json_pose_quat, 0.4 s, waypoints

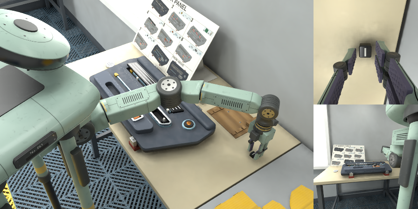R 674 -521 854, 0 0 -100, -28 -96 0, 32. Base. Camera -223 -718 1903, 57 45 -69, 62 -79 0
{"arm": {"position": [0.674, -0.521, 0.854], "rotation": [0.002, 0.990, -0.143, -0.002], "gripper": 0.032}, "base": [0.000, 0.000, 0.000]}

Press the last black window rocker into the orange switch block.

{"arm": {"position": [0.674, -0.521, 0.842], "rotation": [0.003, 0.989, -0.147, 0.001], "gripper": 0.011}, "base": [-0.001, 0.000, 0.000]}
